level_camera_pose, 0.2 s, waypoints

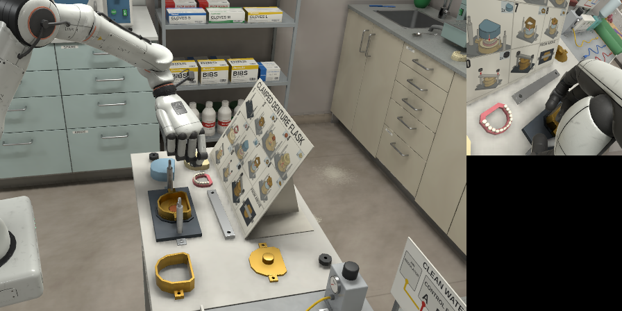R -94 733 1152, -3 100 -4, 63 -1 -77, 26, tips 23 33 154, 23 100 156, 9 62 105, -14 58 93, -30 55 84. Base. Camera 824, 3 52 85, 100 -6 0
R477683538497600496563499423026t500500500i500500500m500500500r500500500l500500500 B500500500

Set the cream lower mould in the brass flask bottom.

R482688560499600498599501487026i499501500m500500499r500499501
